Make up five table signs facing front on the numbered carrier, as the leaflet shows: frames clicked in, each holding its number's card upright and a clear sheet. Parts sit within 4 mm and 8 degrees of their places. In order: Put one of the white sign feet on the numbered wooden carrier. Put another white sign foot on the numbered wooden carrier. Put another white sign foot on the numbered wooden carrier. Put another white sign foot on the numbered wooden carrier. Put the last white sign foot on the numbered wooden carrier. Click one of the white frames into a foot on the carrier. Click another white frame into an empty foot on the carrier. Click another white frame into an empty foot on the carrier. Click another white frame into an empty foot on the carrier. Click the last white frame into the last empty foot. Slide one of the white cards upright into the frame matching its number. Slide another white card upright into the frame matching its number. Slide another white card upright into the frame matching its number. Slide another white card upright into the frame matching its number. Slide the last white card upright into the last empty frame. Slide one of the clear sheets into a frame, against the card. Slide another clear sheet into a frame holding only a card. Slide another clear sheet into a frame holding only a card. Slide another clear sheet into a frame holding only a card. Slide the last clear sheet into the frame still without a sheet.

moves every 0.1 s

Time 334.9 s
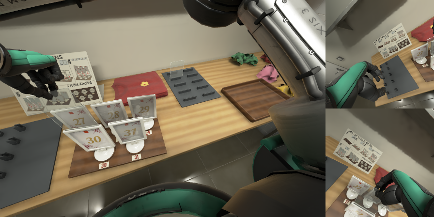C550 R429552303491599511478488597000t516542623i524551625m506551625r490543556l478542551e520499302 L371527252501600499547498412022t515472624i524435625m506435625r490460566l479461560e389538171 E483548

R504500473515499502500
R503500483510499501500
R501500494
hold
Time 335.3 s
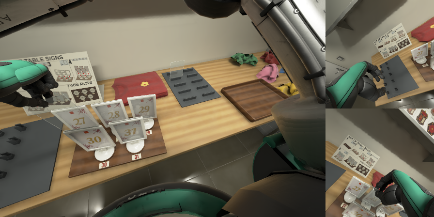C549 R430552298490597522477476594000t516542623i524551625m506551625r490543556l478542551e518495299 L371528252501600499547499412022t515472624i524435625m506435625r490460566l479461560e389538171 E483548

hold
hold
hold
Rt505538476
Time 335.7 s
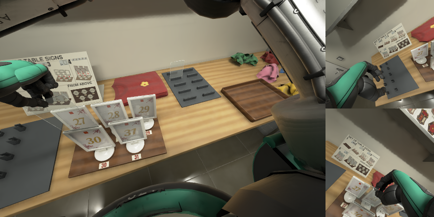C550 R430552298490597522477476594000t516542623i524551625m506551625r490543556l478542551e518495299 L371527252500600499547499412022t515472624i524435625m506435625r490460566l479461560e389538171 E483548

hold
R501501501
R505506501499501503500e505510510
R510512502498501507500e510518518
